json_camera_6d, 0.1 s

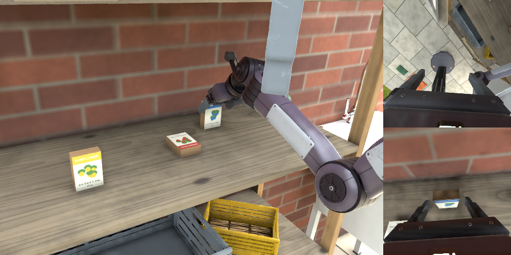R 72 -63 1023, -38 37 85, 86 -18 47, 88. L 83 -63 320, -4 91 42, 26 -40 88, 110. Camera 450, 4 -90 -43
{"right": {"position": [0.072, -0.063, 1.023], "rotation": [-0.329, -0.911, 0.247, 0.864, -0.184, 0.468], "gripper": 0.088}, "left": {"position": [0.083, -0.063, 0.320], "rotation": [-0.964, -0.144, 0.222, 0.262, -0.399, 0.878], "gripper": 0.110}}

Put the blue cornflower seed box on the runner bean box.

{"right": {"position": [0.066, -0.058, 1.036], "rotation": [-0.327, -0.913, 0.246, 0.866, -0.185, 0.464], "gripper": 0.087}, "left": {"position": [0.083, -0.063, 0.320], "rotation": [-0.964, -0.145, 0.222, 0.262, -0.400, 0.878], "gripper": 0.110}}
